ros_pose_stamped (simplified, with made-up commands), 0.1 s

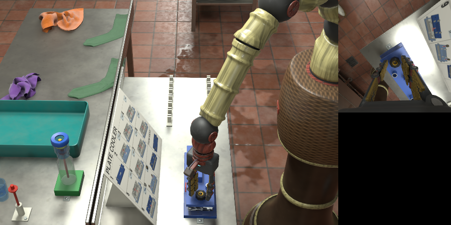R 481 438 948, 0 0 -100, 90 -44 0, 44. Base. Camera 467 1456 2160, 9 -76 -65, -99 -10 -1
pose: {position: {x: 0.4808, y: 0.4377, z: 0.9485}, orientation: {x: -0.847, y: -0.531, z: 0.000, w: 0.000}}
gripper: {position: 0.0440}
base: {forward: 0.0000, left: 0.0000, turn_left: 0.000}

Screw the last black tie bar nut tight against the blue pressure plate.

pose: {position: {x: 0.4806, y: 0.4372, z: 0.9573}, orientation: {x: -0.719, y: -0.695, z: 0.000, w: 0.000}}
base: {forward: -0.0001, left: 0.0001, turn_left: 0.000}
